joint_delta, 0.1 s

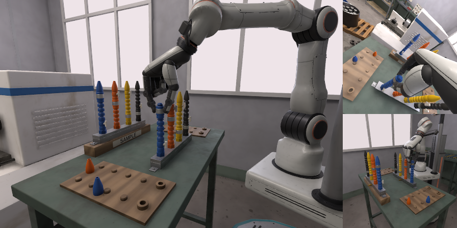R joints -65 -2 99 -47 67 35, 358 474 1020, 0 0 -100, 92 39 0, 10, tips 23 44 176, 22 87 178, 10 64 89, -14 61 80, -31 59 73. Torso joints 352. Base. Camera -69 804 1108, 73 -65 -20, -66 -75 1

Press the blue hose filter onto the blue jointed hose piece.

R500500505500495504490t500509498i501490498m500500500r499500500l501500501 B500500500
